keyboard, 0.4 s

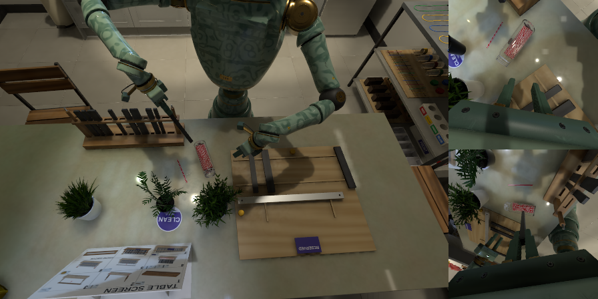R -197 684 536, 35 93 -11, -56 30 77, 9. L 82 843 448, -42 90 12, 68 23 69, 35. Base. Camera 1013, 2 88 48, 100 -2 0

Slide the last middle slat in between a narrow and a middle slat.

R> a93 r43 w31 i9 e24 j12 x9 L> d53 f52 s20 k11 e27 l16
